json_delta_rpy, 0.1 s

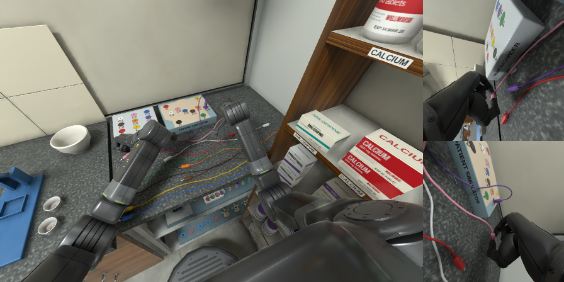R 572 -320 58, 27 -53 -80, 95 29 12, 3, tips 18 34 107, 18 57 108, 7 45 62, -10 42 56, -22 42 51. L 530 138 32, -11 59 -80, -93 -33 -12, 2, tips 18 -35 106, 19 -59 108, 7 -45 63, -10 -42 56, -22 -42 51. Base. Camera 70 -30 537, 62 -25 -75, -37 -93 0

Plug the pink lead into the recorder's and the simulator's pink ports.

{"right": {"position": {"x": 7.8, "y": 11.4, "z": 8.4}, "rotation": {"roll": 3.6, "pitch": 0.4, "yaw": -1.2}, "grip": 0.00}, "left": {"position": {"x": 9.6, "y": 0.1, "z": 7.9}, "rotation": {"roll": -3.1, "pitch": -1.6, "yaw": -2.0}, "grip": 0.00}}
